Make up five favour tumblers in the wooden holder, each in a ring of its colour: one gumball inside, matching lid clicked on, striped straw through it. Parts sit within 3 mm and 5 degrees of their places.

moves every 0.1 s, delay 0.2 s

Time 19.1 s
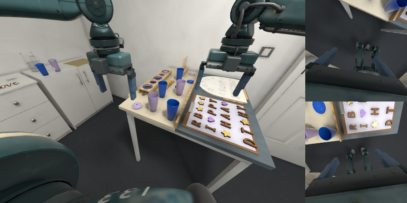C537 R556549328500600499593500463110e596504265 L470548323500600500593500462110e403492292 E522537

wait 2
B501502500
B501504500
B502505499
B502507499
B503509499
B504511499
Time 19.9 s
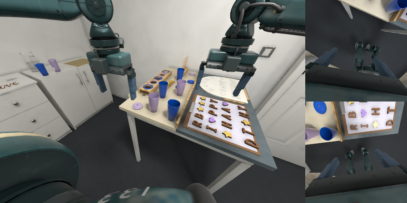C537 R556549328500600499593500462110e597504265 L470548323500600500593500462110e403492291 E522537

B505512499
B505514499
B505516499
B506517499
B506518499
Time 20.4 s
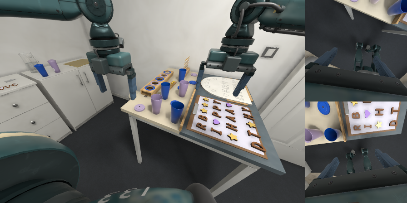C537 R556549328500600499593500462110e597504265 L470548323500600500593500462110e403492291 E522537

B507520498
B508522498
B508523498
B508525498
B509526498
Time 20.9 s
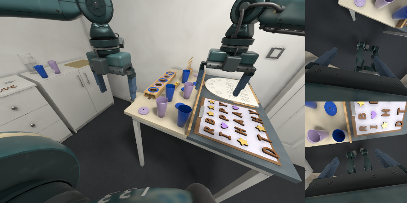C537 R556549328500600499593500462110e597504265 L470548323500600500593500462110e404492291 E522537

B510527498
B510529498
B510530498
B511531497
B512532497
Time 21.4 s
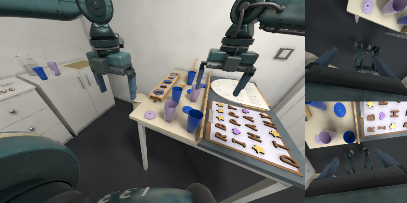C537 R556549328500600499593500462110e598504264 L470548323500600500593500462110e404492290 E522537

B512533497
B512534498
B512535497
B512536497
B512536497
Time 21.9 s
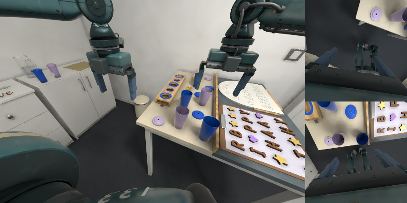C537 R556549328500600499593500462110e598504264 L470548323500600500593500462110e404492290 E522537

B513537497
B514538497
B514538497
B513539497
B513539497
